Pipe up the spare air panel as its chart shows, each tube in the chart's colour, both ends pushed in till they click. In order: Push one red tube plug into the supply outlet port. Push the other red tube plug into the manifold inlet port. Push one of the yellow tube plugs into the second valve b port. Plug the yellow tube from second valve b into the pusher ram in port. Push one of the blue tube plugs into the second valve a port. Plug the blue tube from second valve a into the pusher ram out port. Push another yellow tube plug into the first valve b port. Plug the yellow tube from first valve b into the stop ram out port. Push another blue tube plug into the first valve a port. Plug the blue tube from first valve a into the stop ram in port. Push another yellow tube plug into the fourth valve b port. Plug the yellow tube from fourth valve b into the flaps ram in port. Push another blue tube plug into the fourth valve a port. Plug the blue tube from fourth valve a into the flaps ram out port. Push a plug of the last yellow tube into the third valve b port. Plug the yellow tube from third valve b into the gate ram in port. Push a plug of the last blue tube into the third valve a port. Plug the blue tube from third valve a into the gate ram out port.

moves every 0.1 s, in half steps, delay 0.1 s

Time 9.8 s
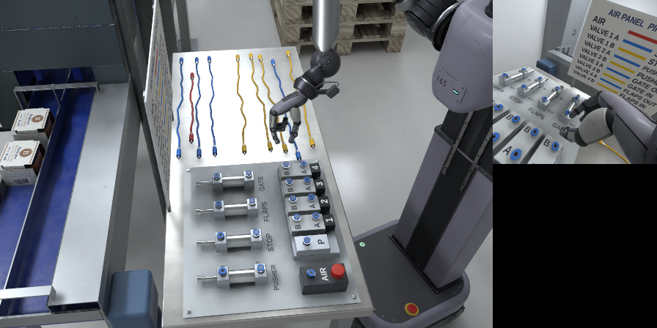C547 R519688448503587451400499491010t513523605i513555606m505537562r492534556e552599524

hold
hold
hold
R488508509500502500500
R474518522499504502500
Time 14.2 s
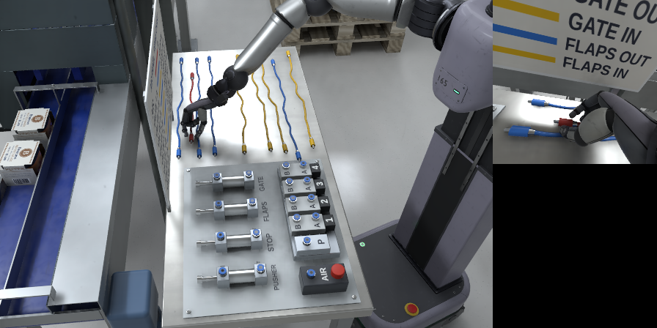C547 R459719486483582445405500530010t514524604i513555606m505537562r492534556e543638524

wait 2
Rt499504500i501494500
hold
Ri501493500
Rt498504500i500493500
Rt498505500i500494500
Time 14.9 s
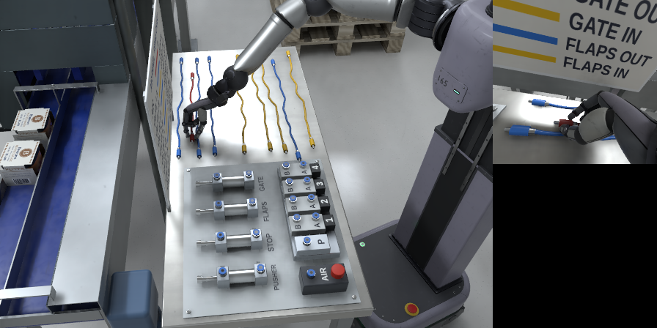C547 R459719486483582445405500530005t514526605i514550606m505537562r492534556e543638524

Rt499504499i501494498
Rt499512497i502487496m500500499r500500498
Rt500518494i503482493m500500497
Rt500520493i503481492r500500497
Rm500500497
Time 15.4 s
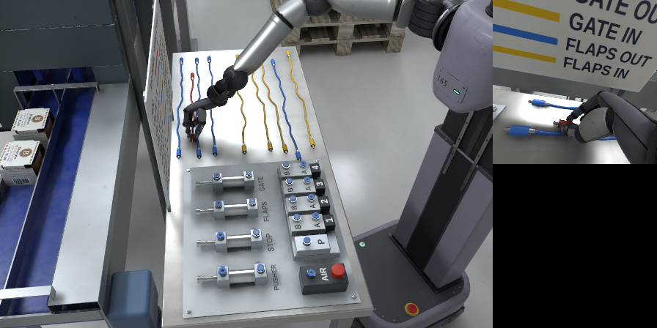C547 R459719485483582445405500530001t514527605i516545606m505537560r492534554e543638524

Rt499513496i499489495m500500497r500500498
Rt499509497i499492497r500500498
Ri500492497m500500498
hold
R503504499
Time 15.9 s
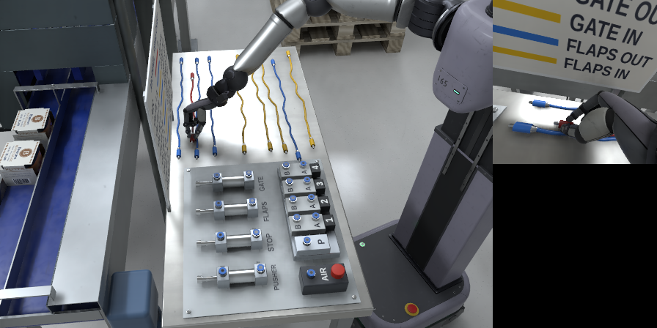C547 R458719485483582445405500530001t514527605i514545606m505537557r492534551e543638524

R512494500
R523482497
R535472479503492499500
R543468453504482500500m500500501r500501500
R541472417507470500500t500506499i501495498
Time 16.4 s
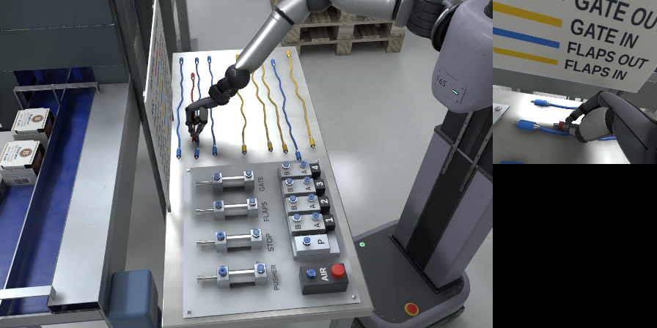C547 R462717484484582445404500528000t513532603i515541605m505537556r492534551e544633527

R535482391509464501500t501507498i501494497m501500500r500501499
R529490378510462499500t500501501i500501500m500500505r500499505
R526496379510464499500t500502501r500499505
R522502390508466498500
R519508407507468500500t500504500i500499500m500500502
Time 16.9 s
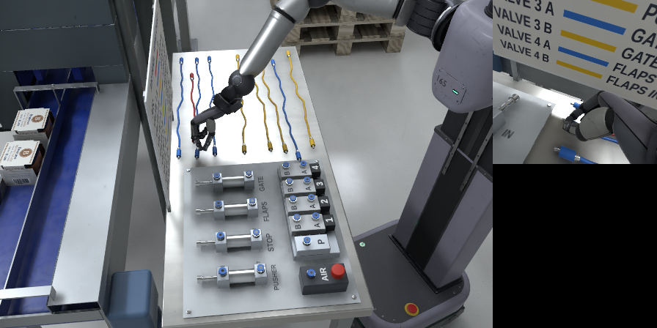C547 R469714463497585448400499505000t513532605i514543605m505537561r492533555e540629516

R514516436504476500500t500505498i500497499
R508516466t501511496i501490496m500500498r500500498
Rt501506498i501494498
Rt501503499i501496499m500500497r500500497
Rm500500497
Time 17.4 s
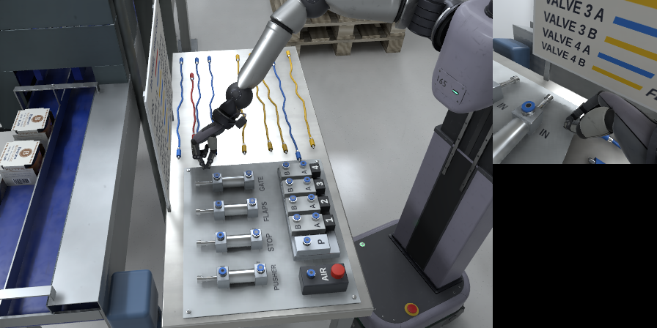C547 R470717453504587450400499492000t512535604i514543605m505537560r492534554e539632511

R503496499r500500498
R500486512500504500500t500501499i500499499m500500499r500500499
R497474529498508499500t500494500i499506500m500500502r500500502
R489470559497514501500t500490500i498512500m500500504r500500503
R482474587495522501500t500490500i498512500m500500504r500500503
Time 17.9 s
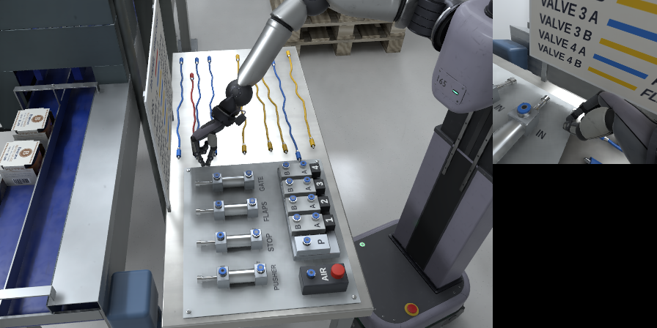C547 R470714457502586449400500495000t513530604i514548605m505537560r492534554e539629513

R475484612493530500500m500500502r500500502
R470490628491536499500m500500501
R471494626491538499500
R473496616493536500500
R479498596495532501500
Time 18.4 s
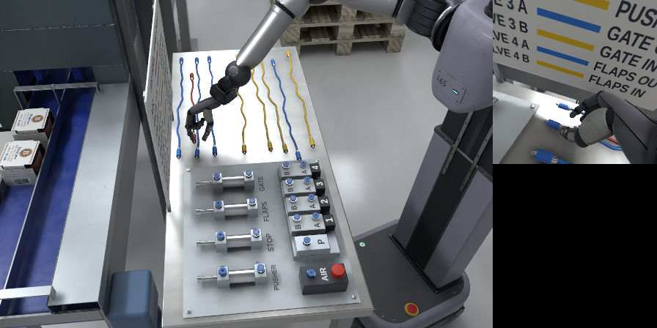C547 R463712480490583446402500518010t513523604i512556605m505537562r492534555e543629525

R483498578495526501500
R489498551
hold
hold
R501498503500502500500
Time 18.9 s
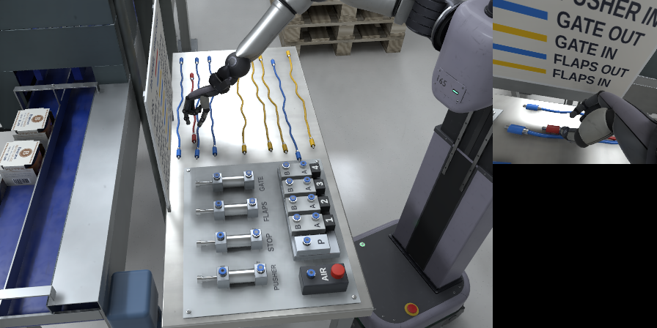C547 R460712491483582445404500529010t513523604i512556605m505537562r492534555e545631529

hold
hold
R503506488502498501500
R504516477
R505530471
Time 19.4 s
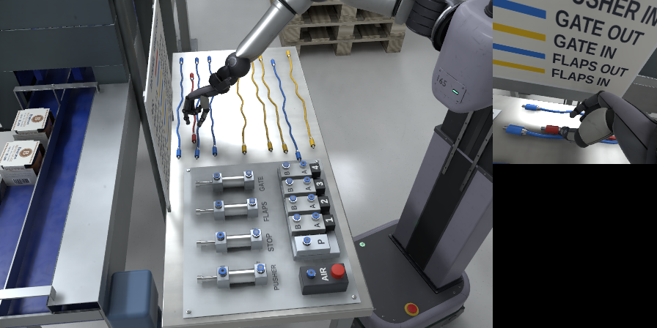C547 R460713490483582445404500529010t513523604i512556605m505537562r492534555e545631529

R504536470500498500500
R502536476
R501530482
R501518491
hold
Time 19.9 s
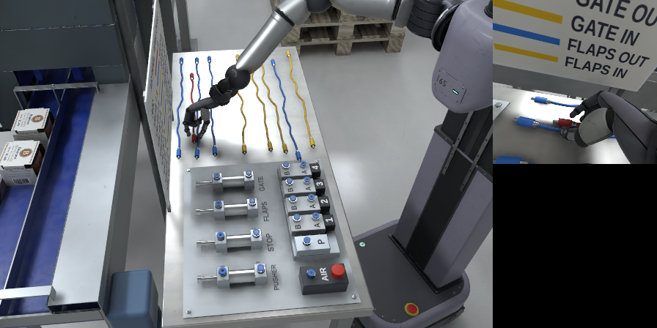C547 R461720485484582445404500528010t513523604i512556605m505537562r492534555e543637526

hold
R502502497
Rt499499501
hold
hold
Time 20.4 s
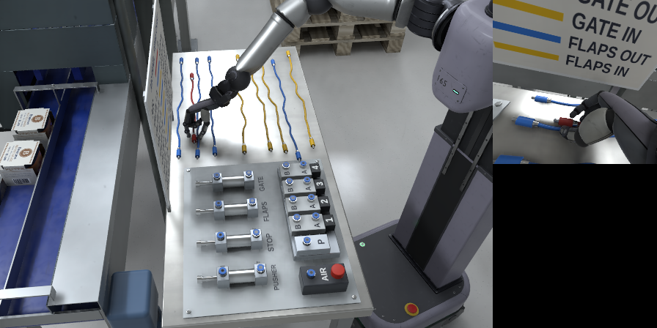C547 R461720485484582445404500528010t513524604i512556605m505537562r492534555e543638526

Rt499498501
hold
Rt499504500i500496500
hold
Rt500505500i501495500
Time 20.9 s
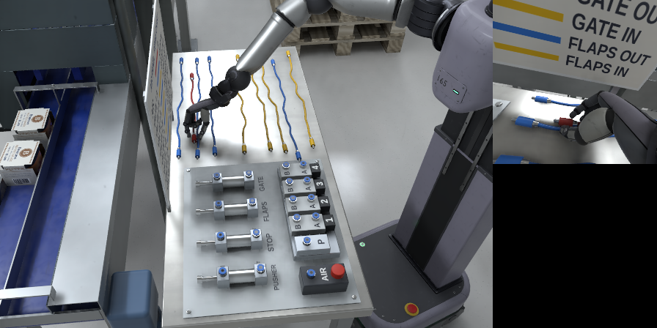C547 R461720485484582445404500528006t513526605i513554605m505537562r492534555e543638526

Rt499505500i500495500
Rt499505500i500499500
Rt499503499i500497499
Rt500510497i502490497m500500499r500500499
Rt500516495i503484495m500500497r500500497
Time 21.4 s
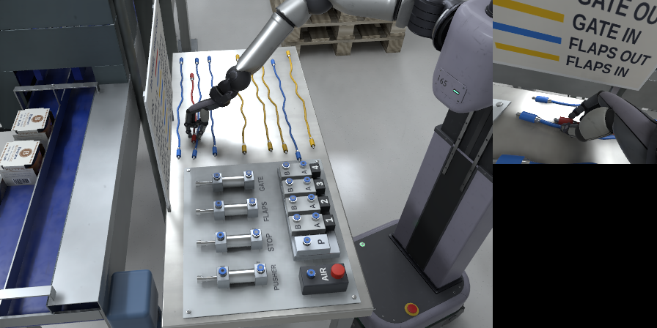C547 R461720485484582445404500528003t514528605i513552605m505537562r492534555e543638526

Rt501518494i503483494
Rm500500497
Ri502485494m500500497r500500498
Ri502485494r500500498
Rm500500497r500500498
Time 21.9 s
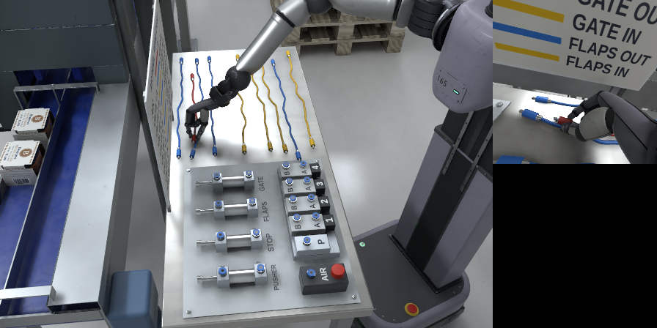C547 R461720485484582445404500528001t514529605i514549605m505537558r492534551e543638526

Rr500500498
Rm500500498r500500498
Rm500500498r500501498
Rm500500498r500501498
R503502499
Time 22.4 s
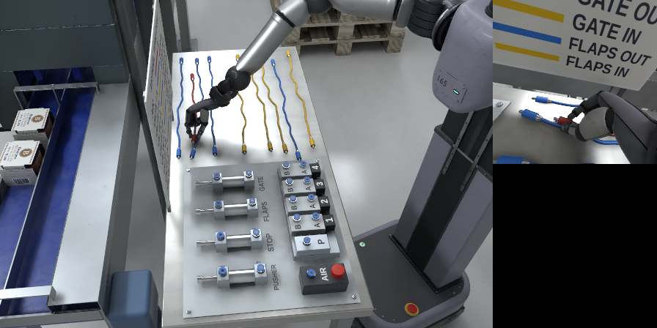C547 R461720485484582445404500528002t514529605i514549605m506537554r492534548e543638526

R512492500m500501498r500501499
R523480497500498500500
R534470478503490499500r500501499
R537464452504482500500t500515494i501487495r500501499
R535472419507472500500t500510497i501492498
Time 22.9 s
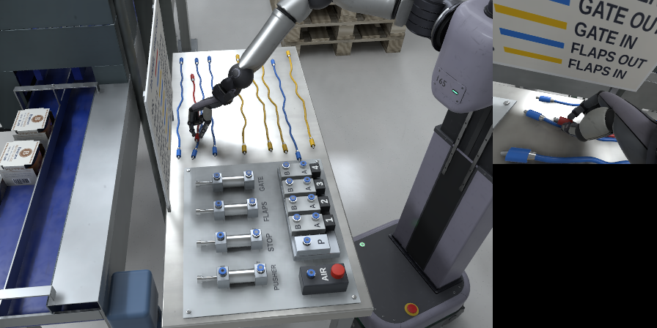C547 R465716483486582445403500524001t513530605i514549605m506538552r492536547e544633528

R528482391508466498500t500508497i501493498m500500501
R521490378508464498500r500500501
R517496378508466498500
R516502392509468501500
R513508408507470500500
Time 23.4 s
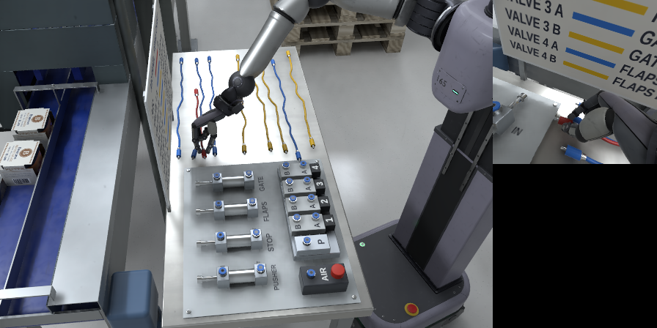C547 R469714461499586448400500502001t513530604i513550606m506538553r492536548e540629516

R510520439504478500500
R507526465503486499500
R503522486
R503512495
hold
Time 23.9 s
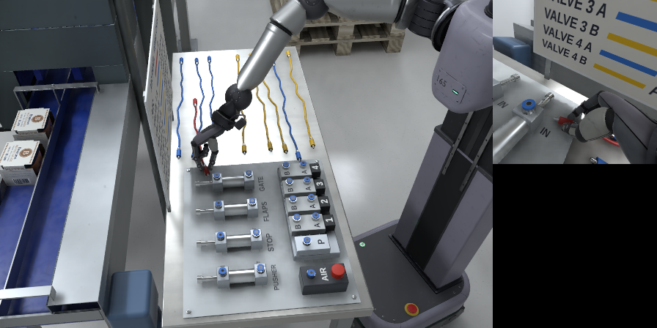C547 R471719453505587450400500491001t513530604i513550606m506538553r492536548e538633510

hold
hold
Ri501491497
Rt500507498i501493498
Rt500502499i500498499
Rt500499500i500501500
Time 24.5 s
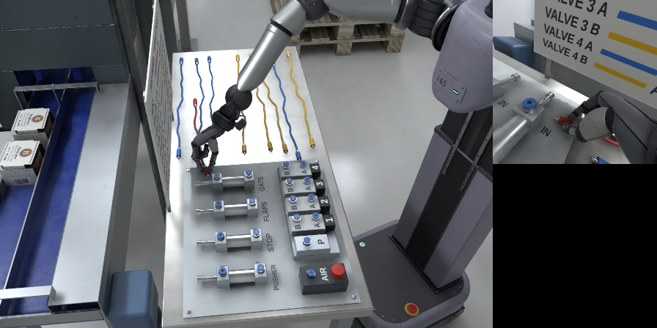C547 R471719453504587450400500491002t513529604i513550606m506538553r492536548e538633510

Rt500498500i500502500
Rt500497500i500503500
Rt500496500i500504500
hold
Rm500500501r500499501
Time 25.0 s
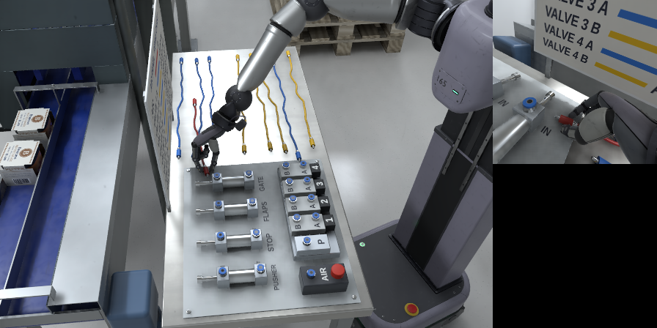C547 R471719453505587450400500491009t513525604i513555606m506538553r492536548e538633510

Rm500500502r500499503
Ri500499500m500498504r500499504
R502496501m500499503r500499505
R501486505m500498504r500499504
R501474514m500499503r500499503
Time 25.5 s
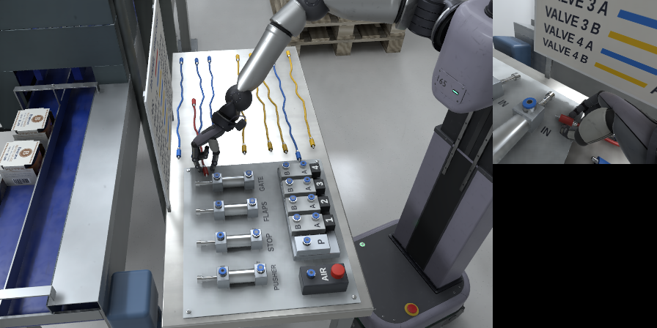C547 R471719453505587450400500491008t513524604i513555606m506536557r492534553e538633510

R500470523m500499503r500500502
R500474528
R500482521m500500502r500500501
hold
Rm500501501
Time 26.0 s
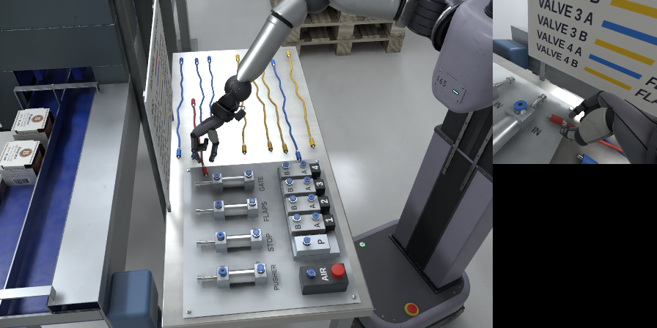C547 R470714457504587450400500492008t513524604i513555606m506535561r492534555e539629513

hold
Rm500501501
hold
Rt499499500i499502500
Rt500491501i499510501
Rt500479502i499522501
Rt501473501i500529499
Rt500473498i501522498
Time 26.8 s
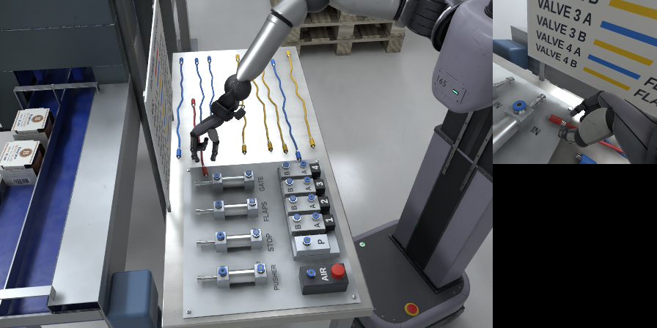C547 R470714457504587450400500491029t513511606i512570607m506536562r492534555e539629513

Ri501514497
hold
hold
hold
hold
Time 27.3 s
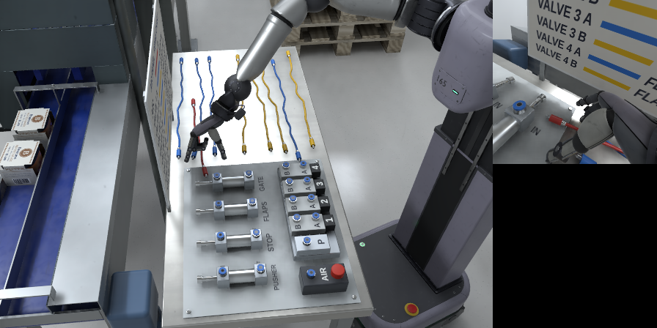C547 R470714457505587450400500491060t513490603i513589604m506536562r492534555e539629513

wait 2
Rt500507501i500495502
Rt501512497i500489497
Rt500516491i500489496
Rt500514487i500488487
Rt500511490i500490489
Rt500511494i500490492
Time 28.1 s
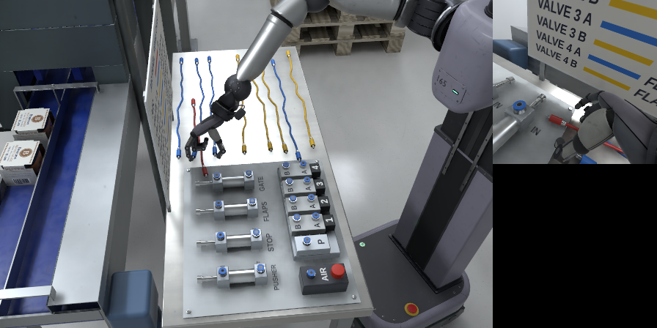C547 R470714457505587450400500491034t513508594i513572597m506536562r492534555e539629513

Rt501510498i501490497
Rt500505499i501491499
Ri501495500
Ri500496500
Ri500498500
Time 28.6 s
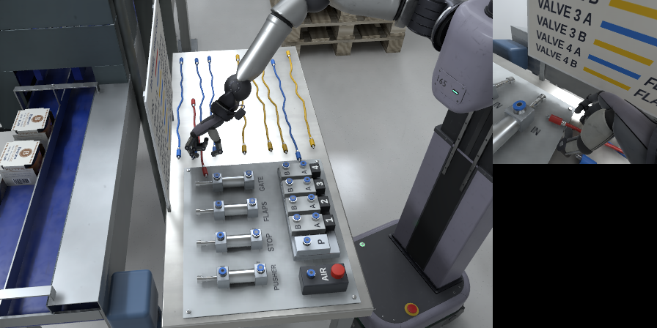C547 R470714457505587450400500491018t513518590i514560592m506536562r492534555e539629513

Rt501502500
Rt501500500i500499500
Rt501504499i501495498m500500499r500500499
Rt500502500i500499500m499500500r500500501
Rt500504499i500497499m500500499r500500499
Rt500501501i500502501m500500501r500500501
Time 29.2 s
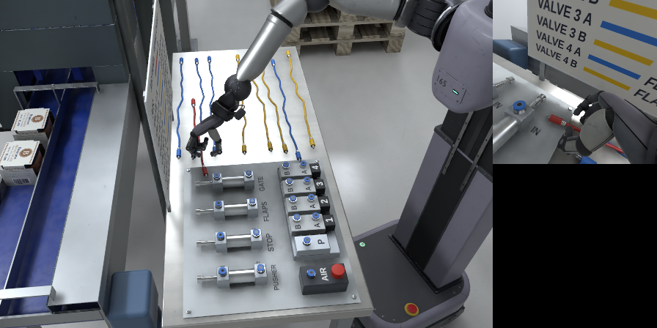C547 R470714457505587450400500491013t514520590i514556591m505536562r492534555e539629513

hold
hold
R499506486500492500500i500499500
R497516473499484502500t500503499i500497499m500500499r500500499
R496528463499478502500t500501499i499500500m500501500
R497536466499478502500t500503499i500498500m500500499
